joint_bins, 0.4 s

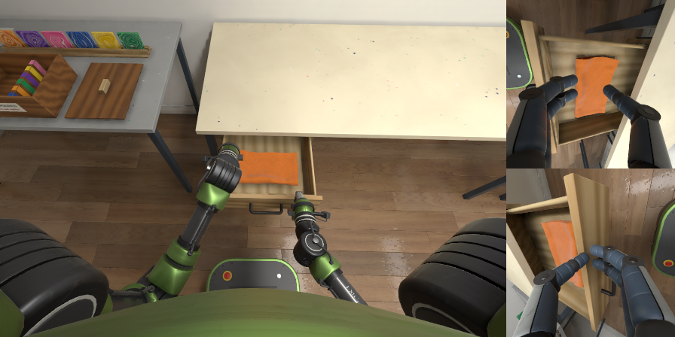R joints -33 -38 118 -72 -34 -99, 364 -156 788, 52 -1 -86, -85 2 -52, 2, tips 0 -10 144, 12 8 146, -12 9 146. L joints -28 -10 118 -27 -56 -149, 487 72 863, 31 -1 -95, 95 -3 31, 37, tips 0 27 145, 12 -27 147, -12 -26 147. Torso joints 617. Base. Head 0 63. Camera 94 -1 1602, 45 0 -89, 0 -100 0

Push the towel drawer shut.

116 136 88 68 118 199 4 128 128 128 128 127 129 128 128 128 128 128 128 128 128 128 74 128 128 128 128 128 128 128 128 128 128 128 128 128 128 128
